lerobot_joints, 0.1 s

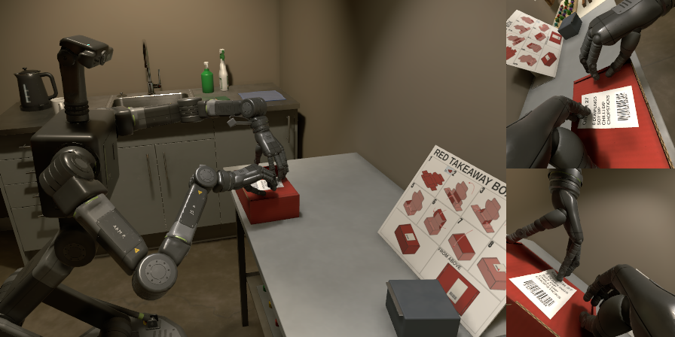R joints 45 30 -47 120 2 -61 48, 556 -59 953, 62 20 -76, 73 23 65, 15, tips 15 33 124, 21 63 125, 4 64 126, -13 63 121, -28 66 109. L joints 93 27 -79 75 94 -69 -16, 578 69 954, -4 9 -99, -46 88 10, 96, tips 15 12 123, 21 -102 125, 4 -104 126, -13 -106 121, -28 -104 102. Torso joints 240. Base. Camera 382 -1201 1530, 11 91 -40, 99 -13 -3
{"right_j1.pos": 45.4, "right_j2.pos": 30.4, "right_j3.pos": -47.3, "right_j4.pos": 119.9, "right_j5.pos": 1.5, "right_j6.pos": -60.7, "right_j7.pos": 48.0, "right_grip.pos": 16, "right_thumb_x.pos": 15.1, "right_thumb_y.pos": 32.7, "right_thumb_z.pos": 124.0, "right_index_x.pos": 21.1, "right_index_y.pos": 62.7, "right_index_z.pos": 125.1, "right_middle_x.pos": 3.9, "right_middle_y.pos": 63.6, "right_middle_z.pos": 125.5, "right_ring_x.pos": -12.7, "right_ring_y.pos": 63.5, "right_ring_z.pos": 121.5, "right_little_x.pos": -27.5, "right_little_y.pos": 65.8, "right_little_z.pos": 109.4, "left_j1.pos": 93.1, "left_j2.pos": 27.4, "left_j3.pos": -78.8, "left_j4.pos": 75.2, "left_j5.pos": 93.9, "left_j6.pos": -69.4, "left_j7.pos": -16.3, "left_grip.pos": 100, "left_thumb_x.pos": 14.8, "left_thumb_y.pos": 12.5, "left_thumb_z.pos": 122.9, "left_index_x.pos": 20.5, "left_index_y.pos": -102.4, "left_index_z.pos": 125.2, "left_middle_x.pos": 3.7, "left_middle_y.pos": -104.5, "left_middle_z.pos": 125.6, "left_ring_x.pos": -12.9, "left_ring_y.pos": -106.4, "left_ring_z.pos": 121.5, "left_little_x.pos": -28.3, "left_little_y.pos": -104.4, "left_little_z.pos": 102.2, "t1.pos": 240.4, "forward.pos": 0.0, "left.pos": 0.0, "turn_left.pos": 0.0}

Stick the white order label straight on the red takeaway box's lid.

{"right_j1.pos": 44.8, "right_j2.pos": 30.3, "right_j3.pos": -47.6, "right_j4.pos": 119.1, "right_j5.pos": 1.0, "right_j6.pos": -59.9, "right_j7.pos": 48.1, "right_grip.pos": 19, "right_thumb_x.pos": 15.3, "right_thumb_y.pos": 30.8, "right_thumb_z.pos": 124.5, "right_index_x.pos": 21.1, "right_index_y.pos": 62.7, "right_index_z.pos": 125.1, "right_middle_x.pos": 3.9, "right_middle_y.pos": 63.7, "right_middle_z.pos": 125.5, "right_ring_x.pos": -12.9, "right_ring_y.pos": 63.4, "right_ring_z.pos": 121.4, "right_little_x.pos": -27.6, "right_little_y.pos": 65.9, "right_little_z.pos": 109.3, "left_j1.pos": 93.0, "left_j2.pos": 26.5, "left_j3.pos": -79.7, "left_j4.pos": 73.6, "left_j5.pos": 93.7, "left_j6.pos": -70.6, "left_j7.pos": -16.2, "left_grip.pos": 100, "left_thumb_x.pos": 14.7, "left_thumb_y.pos": 12.5, "left_thumb_z.pos": 123.3, "left_index_x.pos": 20.6, "left_index_y.pos": -106.5, "left_index_z.pos": 123.4, "left_middle_x.pos": 0.9, "left_middle_y.pos": -106.8, "left_middle_z.pos": 126.6, "left_ring_x.pos": -12.8, "left_ring_y.pos": -106.4, "left_ring_z.pos": 121.5, "left_little_x.pos": -28.6, "left_little_y.pos": -104.8, "left_little_z.pos": 102.2, "t1.pos": 239.8, "forward.pos": 0.0, "left.pos": 0.0, "turn_left.pos": 0.0}
